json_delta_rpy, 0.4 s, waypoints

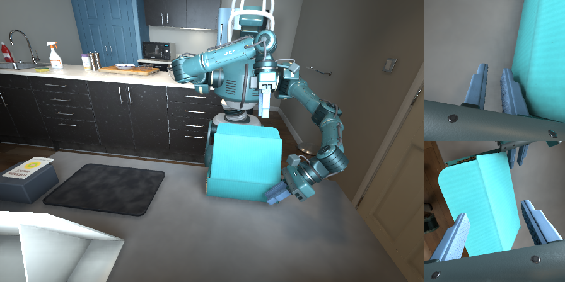R 499 38 279, 25 9 -96, 97 -3 25, 68. L 630 81 51, 3 -67 -74, -100 -3 -2, 18. Base. Camera 1108 -86 477, -89 -5 -46, -8 99 5

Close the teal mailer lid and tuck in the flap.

{"right": {"position": {"x": 1.2, "y": 37.9, "z": -11.8}, "rotation": {"roll": 1.0, "pitch": -0.4, "yaw": 0.0}}, "left": {"position": {"x": 0.0, "y": -0.1, "z": 0.0}}}
